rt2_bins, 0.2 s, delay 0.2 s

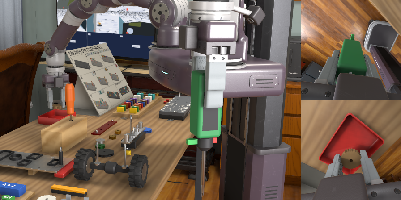R 396 -576 67, 1 0 -100, 97 26 0, 39. L 197 459 315, 0 0 -100, 0 -100 0, 46. Base. Camera 463 1095 461, -25 -94 -22, -97 25 2

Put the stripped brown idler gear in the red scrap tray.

0 128 129 111 128 128 128 177 128 128 128 128 128 128 157 128 128 128
